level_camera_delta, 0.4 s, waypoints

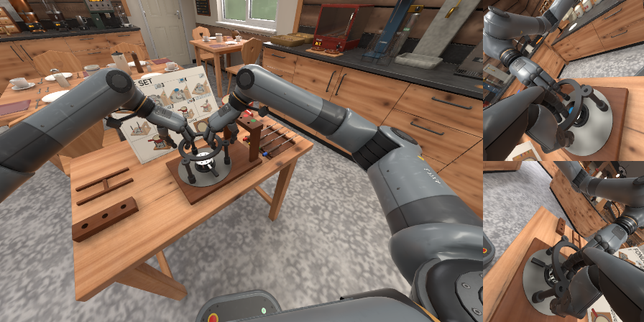R -64 355 440, -3 99 11, -94 1 -34, 48, tips 17 14 124, 26 79 125, 6 79 125, -13 40 66. L -208 352 425, 0 99 11, -100 1 -6, 26, tips 17 -26 123, 25 -68 125, 6 -68 124, -13 -40 67. Base. Camera 1285, 0 71 70, 100 0 0

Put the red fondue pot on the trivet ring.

R500459500500500500499t500500500i500500500m500500500r500500500 L500460500500500500499t500500500i500500500m500500500r500500500 B500500500
